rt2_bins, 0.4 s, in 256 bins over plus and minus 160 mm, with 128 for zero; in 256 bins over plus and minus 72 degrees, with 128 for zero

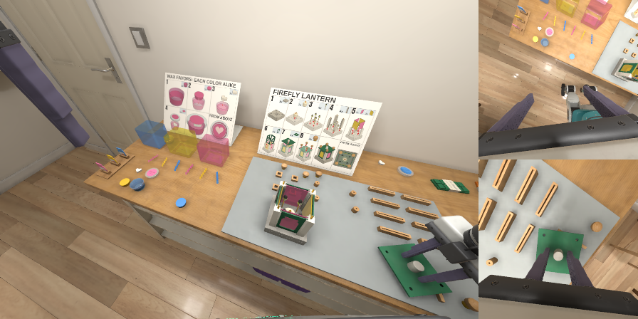R 226 -481 40, 0 -1 -100, -100 -4 0, 44. L 331 290 403, 0 0 -100, 18 -98 0, 128. Base. Camera 151 -3 543, 70 -3 -72, -4 -100 0

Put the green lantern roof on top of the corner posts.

0 128 128 128 128 128 128 225 128 128 128 128 128 128 0 128 128 128
